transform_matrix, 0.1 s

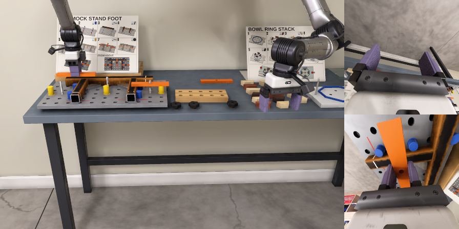R -161 -604 133, 0 0 -100, -99 16 0, 30. L 446 50 180, 0 0 -100, 0 -100 0, 94. Base. Camera 1278 -462 593, -88 18 -44, 20 98 0
right matrix: -0.157 -0.988 0.002 -0.161 -0.988 0.157 -0.001 -0.604 0.001 -0.003 -1.000 0.133; gripper: 0.030
left matrix: 1.000 0.000 0.000 0.446 0.000 -1.000 0.000 0.050 0.000 0.000 -1.000 0.180; gripper: 0.094
base: 0.000 0.000 0.000

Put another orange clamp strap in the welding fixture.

right matrix: -0.159 -0.987 0.002 -0.157 -0.987 0.159 -0.006 -0.654 0.005 -0.003 -1.000 0.130; gripper: 0.001
